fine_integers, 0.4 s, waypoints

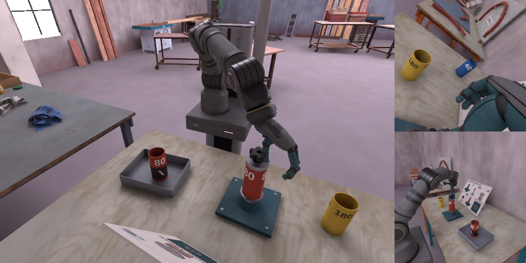R 521 319 206, 0 0 -100, 45 89 0, 47, tips 17 12 105, 18 71 105, 3 71 106. Base. Camera 922 304 532, -77 -35 -54, -41 91 -1
52073,31929,20623,-7338,-30544,10,4658,1657,1201,10461,1792,7110,10528,299,7127,10555,0,0,0

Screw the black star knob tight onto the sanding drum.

50465,28631,20527,-6455,-30754,10,5116,1020,802,10457,1786,7099,10525,300,7174,10552,14,-18,-4
